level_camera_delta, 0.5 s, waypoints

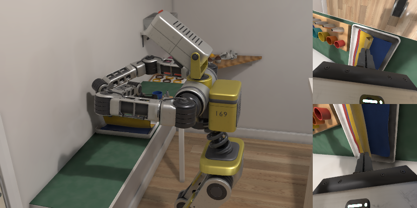R -269 774 1662, 9 89 44, -26 45 -86, 2. L -103 774 1613, 12 89 43, -25 45 -86, 2. Base. Camera 856, -2 40 92, 100 4 0

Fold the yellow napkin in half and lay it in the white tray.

R495517484506501498502 L495517484506500498502 B500500500
